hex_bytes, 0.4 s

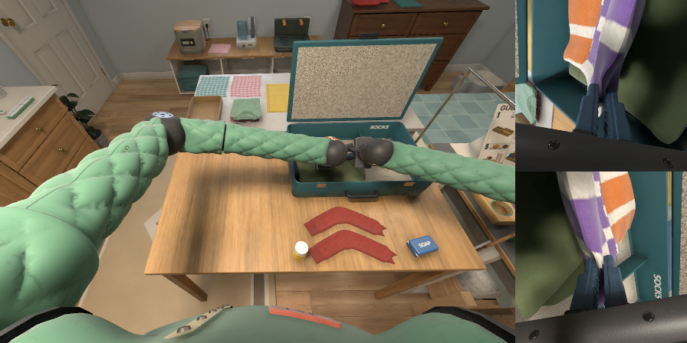R 368 679 615, 0 74 67, -1 -67 74, 8. L 225 681 613, 0 75 66, 0 66 -75, 8. Base. Head 0 52. Camera 1621, -2 79 61, 100 2 0

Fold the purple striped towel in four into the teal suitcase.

8087FC803800800800F317FD8037FB800800800F38800800800800800
